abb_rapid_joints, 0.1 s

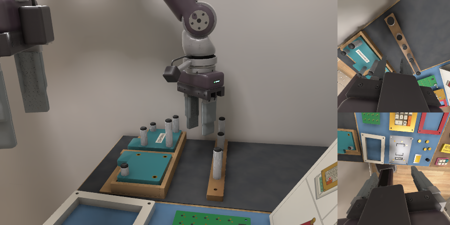R joints 6 2 31 127 0 19 -6, 306 -214 1087, 0 0 -100, 0 -100 0, 94. L joints -11 62 16 64 0 38 45, 550 92 941, 0 0 -100, 56 -83 0, 40. Torso joints 860. Camera 456 -548 1203, 4 94 -34, 100 -5 -3
T_ROB_R: MoveAbsJ [5.7,2.3,31.3,127.0,0.0,19.4,-5.7], vmax, fine, tool0;
T_ROB_R: g_MoveTo 94.0;
T_ROB_L: MoveAbsJ [-11.3,62.1,15.9,63.7,-0.3,38.2,45.4], vmax, fine, tool0;
T_ROB_L: g_MoveTo 39.6;
Set_torso [860.1];

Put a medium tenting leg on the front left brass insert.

T_ROB_L: MoveAbsJ [-9.3,66.3,13.1,58.1,-0.3,41.8,69.2], vmax, fine, tool0;
